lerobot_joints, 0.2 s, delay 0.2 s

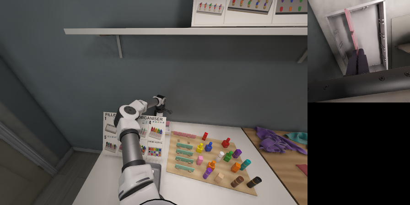R joints -31 96 115 63 72 71 63, 884 24 77, 0 0 -100, -100 2 0, 2. Torso joints 682. Base. Camera 258 9 711, 82 8 -57, 10 -99 0
{"j1.pos": -30.7, "j2.pos": 96.3, "j3.pos": 115.0, "j4.pos": 63.2, "j5.pos": 72.4, "j6.pos": 71.1, "j7.pos": 63.0, "grip.pos": 2, "t1.pos": 682.1, "forward.pos": 0.0, "left.pos": 0.0, "turn_left.pos": 0.0}

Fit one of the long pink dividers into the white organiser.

{"j1.pos": -31.2, "j2.pos": 96.5, "j3.pos": 115.1, "j4.pos": 64.6, "j5.pos": 72.7, "j6.pos": 70.7, "j7.pos": 62.6, "grip.pos": 0, "t1.pos": 682.1, "forward.pos": 0.0, "left.pos": -0.1, "turn_left.pos": 0.0}
